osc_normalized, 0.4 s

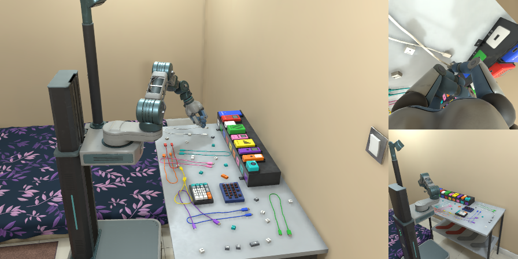R 510 362 65, 51 -16 -85, 80 -26 53, 0, tips 0 21 128, 9 0 153, 0 -19 96, -9 0 153. Base. Camera 322 -1707 1115, 6 89 -46, 100 -6 2

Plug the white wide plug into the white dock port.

[0.002, 0.000, -0.118, -0.003, -0.005, -0.006, 1.00, 0.000, 0.000, 0.000, 0.000, 0.000, 0.000, 0.000, 0.000, 0.000, 0.000, 0.000, 0.000, 0.000, 0.000, 0.000]
